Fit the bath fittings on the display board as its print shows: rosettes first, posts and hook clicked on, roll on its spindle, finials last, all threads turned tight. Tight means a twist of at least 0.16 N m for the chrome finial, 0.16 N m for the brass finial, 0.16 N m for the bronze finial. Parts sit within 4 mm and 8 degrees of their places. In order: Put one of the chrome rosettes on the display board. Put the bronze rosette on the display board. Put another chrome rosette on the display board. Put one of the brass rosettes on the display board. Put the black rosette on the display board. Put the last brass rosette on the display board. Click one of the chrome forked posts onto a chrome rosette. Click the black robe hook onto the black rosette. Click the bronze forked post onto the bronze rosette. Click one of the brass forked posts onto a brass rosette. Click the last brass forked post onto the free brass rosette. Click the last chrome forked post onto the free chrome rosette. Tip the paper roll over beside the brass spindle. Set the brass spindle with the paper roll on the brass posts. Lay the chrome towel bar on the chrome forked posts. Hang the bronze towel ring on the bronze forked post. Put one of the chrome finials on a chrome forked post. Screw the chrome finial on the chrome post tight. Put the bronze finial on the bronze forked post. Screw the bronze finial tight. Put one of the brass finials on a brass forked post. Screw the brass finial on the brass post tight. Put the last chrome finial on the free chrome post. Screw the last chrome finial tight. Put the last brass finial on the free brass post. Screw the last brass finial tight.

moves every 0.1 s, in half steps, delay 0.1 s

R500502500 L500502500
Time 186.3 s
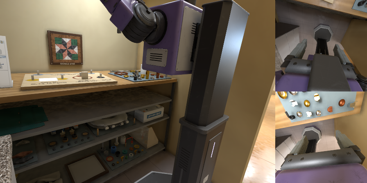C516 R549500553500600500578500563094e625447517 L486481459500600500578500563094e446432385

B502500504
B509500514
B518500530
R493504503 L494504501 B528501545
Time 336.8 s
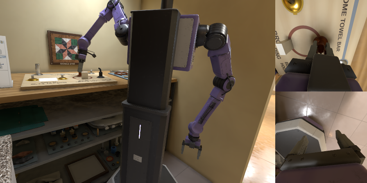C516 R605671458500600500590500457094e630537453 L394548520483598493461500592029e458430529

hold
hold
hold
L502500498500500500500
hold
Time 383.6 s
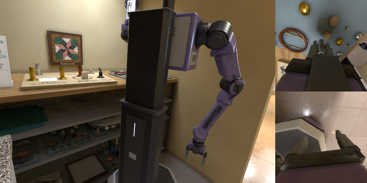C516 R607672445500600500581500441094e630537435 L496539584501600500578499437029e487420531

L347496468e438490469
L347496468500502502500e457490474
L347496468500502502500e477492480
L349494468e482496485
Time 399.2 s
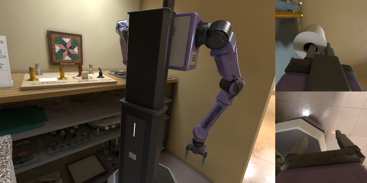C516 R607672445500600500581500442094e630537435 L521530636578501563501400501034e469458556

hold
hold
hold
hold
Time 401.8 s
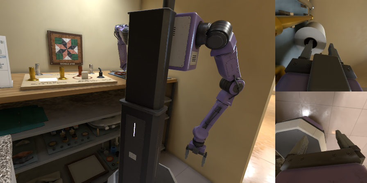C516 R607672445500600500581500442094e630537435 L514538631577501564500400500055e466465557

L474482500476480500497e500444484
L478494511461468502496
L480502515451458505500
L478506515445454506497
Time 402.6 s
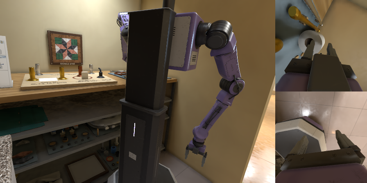C516 R607672445500600500581500441094e630537435 L506537634547540579495412547045e475442550

L473512506439450505500
L473512504439450505497
L475510504438450507500
L475512502440450507497
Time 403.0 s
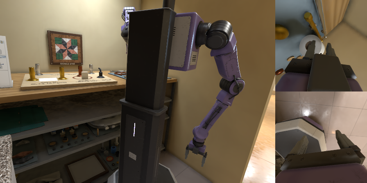C516 R607672445500600500581500442094e630537435 L502538635525566571481432571039e483435546

L476510500440450507500
L476510499440450507497e476516511
L476510497438452507500e479528519
L474510496438450507497
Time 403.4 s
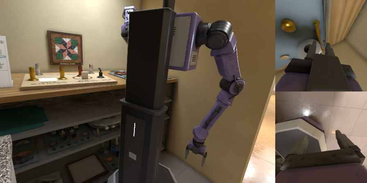C516 R607672445500600500581500441094e630537435 L499539635507585553465453581033e482435546

L477512495438452507500
L483512491443454506497
L487512492449460505500
L491518495465472503500e514554530
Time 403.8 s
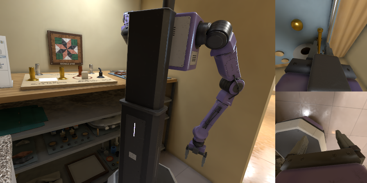C516 R607672445500600500581500442094e630537435 L495541634493598520443480579027e484444553

L490524499480484501500e501542520
L492524499e492526511
L496520499
hold
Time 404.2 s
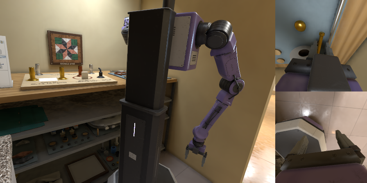C516 R607672445500600500581500441094e630537435 L494544634491599510437486577027e484450556

hold
L500504500
hold
hold
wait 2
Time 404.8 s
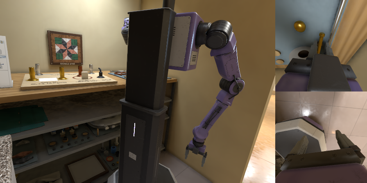C516 R607672445500600500581500441094e630537435 L494545634491599510437486577027e484451556

L498524502
L495548503502500500500
L493566505
L495566507
L497548506
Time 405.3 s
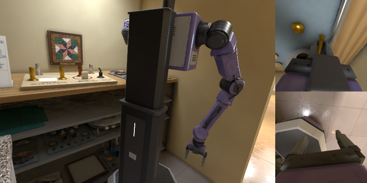C516 R607672445500600500581500442094e630537435 L493552635491599511437486577027e484456558

hold
L500510500
L500504498500500500473
hold
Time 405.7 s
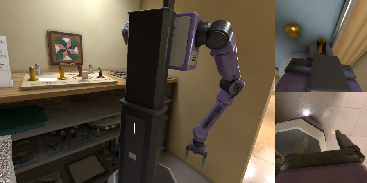C516 R607672445500600500581500441094e630537435 L493556635491599511437486577027e484458559

hold
hold
L500500500
L500486500
L500470500
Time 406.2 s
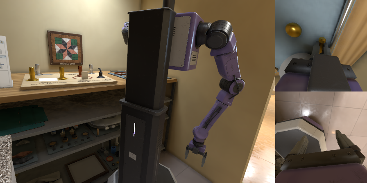C516 R607672445500600500581500441094e630537435 L493556635491599511437486577015e484458559

L500458500
L500456500
L500468500
hold
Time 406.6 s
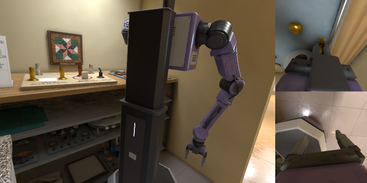C516 R607672445500600500581500441094e630537435 L493550635491599511437486577015e484455558

hold
hold
hold
L500472498500500498500e501482494
L499442494499500496500e496464485
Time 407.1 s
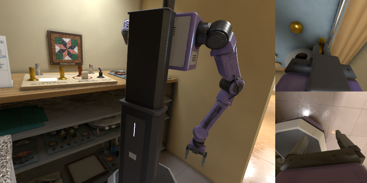C516 R607672445500600500581500441094e630537435 L493548635491599511437486577015e483453557

L497408477497500495500
L494394455495498495500
L489402422495498495500
L483422394493498495500
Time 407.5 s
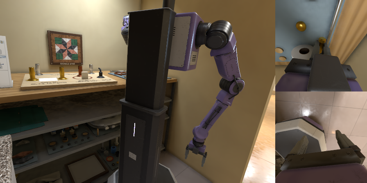C516 R607672445500600500581500441094e630537435 L492535632493599509437489577015e480442551

L478450374493498495500e446406415
L476472363493498495500e448418412
L472488358493498495500e450428410
L468496358493498495500e452440410
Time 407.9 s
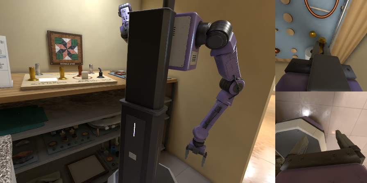C516 R607672445500600500581500441094e630537435 L489526613496600506436492576015e471428537

L460500371493498495500e467448418
L451504392493498495500e498452431
L442508441493498495500e505472462
L437518487
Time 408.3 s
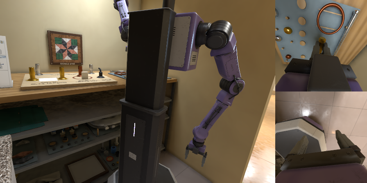C516 R607672445500600500581500441094e630537435 L482526593499600503435497576015e468420526

L442546522496498497500
L451580531
L468600526498500500500
L482602514e492550557
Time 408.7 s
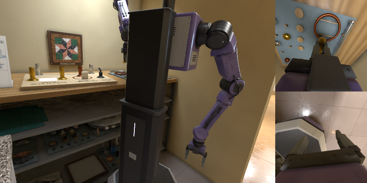C516 R607672445500600500581500441094e630537435 L474534595500600500434500575015e465426533

L495582505e498538542
L500558500e500526528
L502536498e500516516
L500522498
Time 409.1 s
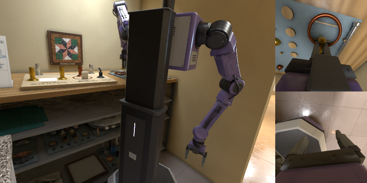C516 R607672445500600500581500441094e630537435 L472546596500600499435500576015e465431539

hold
hold
hold
hold
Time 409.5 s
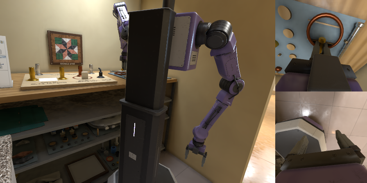C516 R607672445500600500581500441094e630537435 L472548596500600500435500576015e465432539

L513502510
L525502520500500498500
L538502532
L545500539
L556500547
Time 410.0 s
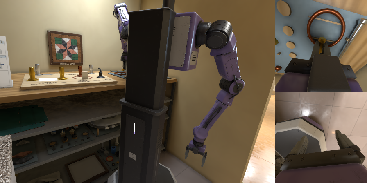C516 R607672445500600500581500442094e630537435 L475548598500600500435500576015e467433541

L567500556
L575500566
L582502573
L586502575
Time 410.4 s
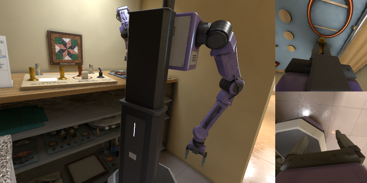C516 R607672445500600500581500441094e630537435 L485548607500600499435500576015e472437546

L586502575
L585500571
L579500566e542554532
L563500554e533546525
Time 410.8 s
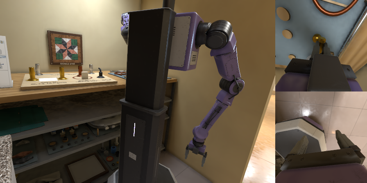C516 R607672445500600500581500441094e630537435 L498548619500600499435501576015e480445553

L547500539e524536518
L529500524e517520511
L518500515e511512506
Le506506503
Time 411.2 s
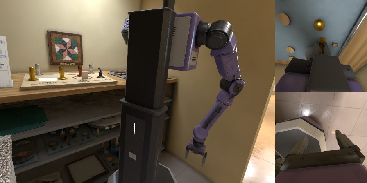C516 R607672445500600500581500441094e630537435 L507548626500600499435501576015e486452557

hold
hold
hold
L499482496
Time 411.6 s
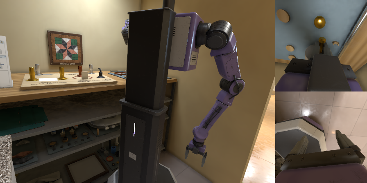C516 R607672445500600500581500442094e630537435 L508548627500600500435500576015e486453557

L499464490
L495448465
L491440434
L486438403
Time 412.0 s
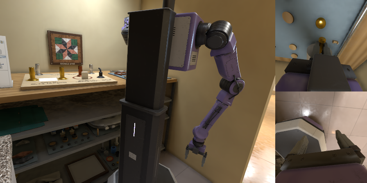C516 R607672445500600500581500441094e630537435 L507542623500600500435500576015e483446554

L484436385e452398424
L484444389
L488456405
L493474438
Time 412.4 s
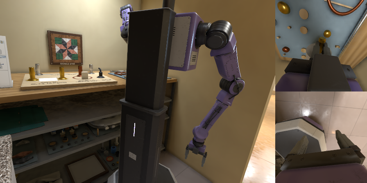C516 R607672444500600500581500441094e630537435 L505532606500600500435500576015e476431542

L497488467
hold
hold
hold
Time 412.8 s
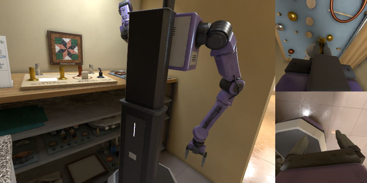C516 R607672445500600500581500441094e630537435 L504531602500600499435500576015e475429540

hold
hold
B500500507
B500500521
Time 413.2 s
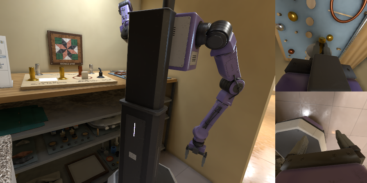C516 R607672445500600500581500442094e630537435 L504531602500600499434500576015e474429539

L498500500502498498500 B500500539
R500502502 L494500499 B500500554
B500500565
L494500499 B500500572
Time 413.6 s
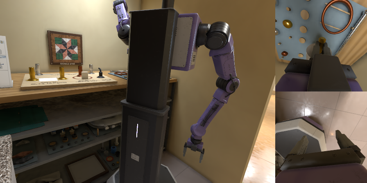C516 R606672454500600500587500451094e630537445 L485531598500600500426500567015e466429534

B500500574
B500500571
B500500564
B500500554
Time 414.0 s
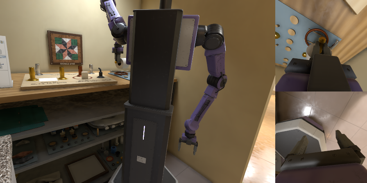C516 R601672469500600500595500470094e627537465 L453531586500600500414500550015e447429518

L502500500 B500500541
L504500501 B500500525
L506500501
R502502498 L508500503
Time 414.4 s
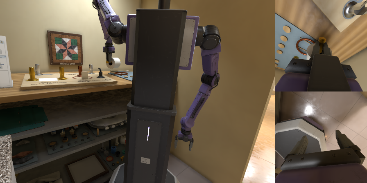C516 R597672477500600500598500481094e623537478 L438531577500600500409500541015e438429507

hold
R500502498
hold
hold
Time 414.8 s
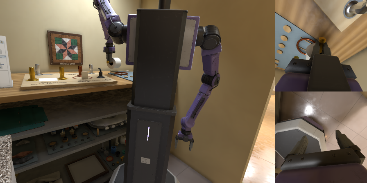C516 R598672476500600500598500480094e623537478 L439531577500600500409500541015e438429508

hold
hold
hold
hold
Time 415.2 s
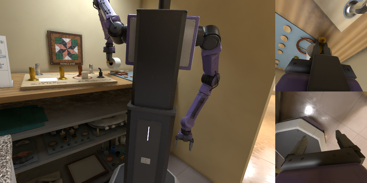C516 R597672476500600500598500480094e623537477 L439531578500600500409500541015e438429508

hold
hold
hold
hold
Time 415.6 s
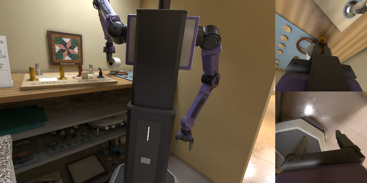C516 R597672476500600500598500480094e623537477 L439531577500600500409500541015e438429508

hold
hold
hold
hold
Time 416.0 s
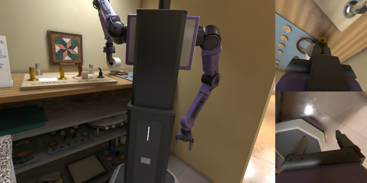C516 R597672476500600500598500480094e623537477 L439531577500600500409500541015e438429508

hold
hold
hold
hold
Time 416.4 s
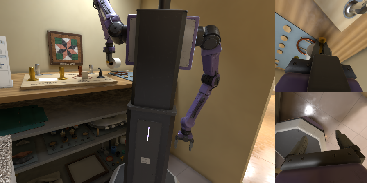C516 R597672476500600500598500480094e623537478 L439531577500600500409500541015e438429508

hold
hold
hold
hold
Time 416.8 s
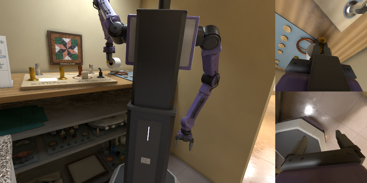C516 R597672476500600500598500480094e623537477 L439531577500600500409500541015e438429508

hold
hold
hold
hold
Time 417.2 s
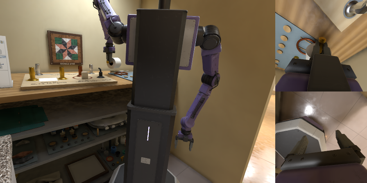C516 R597672476500600500598500480094e623537477 L439531577500600500409500541015e438429508

hold
hold
hold
L488478498
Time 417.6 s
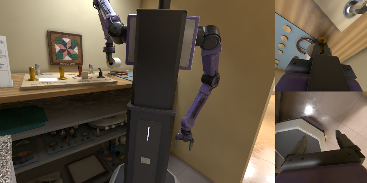C516 R597672476500600500598500480094e623537477 L439531577500600500409500541015e438429508

L474454498
L456426498
L446412494
L448414494
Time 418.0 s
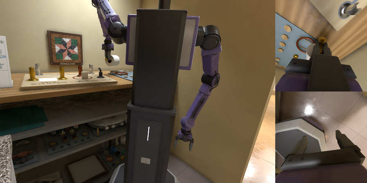C516 R597672476500600500598500480094e623537477 L434522577500600500409500541015e436427503

L456428496e500484472
L474454498e504488484
L486476500
L496490499
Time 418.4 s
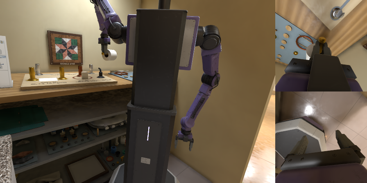C516 R597672476500600500598500480094e623537478 L428513577501600500409500541015e436425500

hold
hold
hold
hold
